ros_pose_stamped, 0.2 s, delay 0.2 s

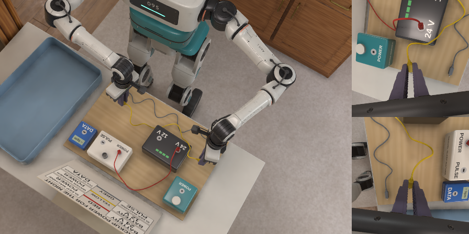R 439 22 953, 8 -3 -100, 97 -24 8, 11. L 506 412 952, 21 -7 -97, -94 -28 -19, 11. Base. Camera 929 408 2467, -33 -10 -94, -46 89 6
right_pose: {position: {x: 0.4392, y: 0.0219, z: 0.9528}, orientation: {x: 0.787, y: 0.616, z: 0.022, w: 0.035}}
right_gripper: {position: 0.0113}
left_pose: {position: {x: 0.5057, y: 0.4119, z: 0.9519}, orientation: {x: -0.793, y: 0.599, z: -0.106, w: 0.036}}
left_gripper: {position: 0.0113}
base: {forward: 0.0000, left: 0.0000, turn_left: 0.000}

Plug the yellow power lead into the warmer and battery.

right_pose: {position: {x: 0.4520, y: 0.0743, z: 0.9557}, orientation: {x: 0.800, y: 0.583, z: 0.132, w: -0.044}}
right_gripper: {position: 0.0003}
left_pose: {position: {x: 0.5400, y: 0.4086, z: 0.9542}, orientation: {x: -0.819, y: 0.527, z: -0.227, w: -0.025}}
left_gripper: {position: 0.0000}
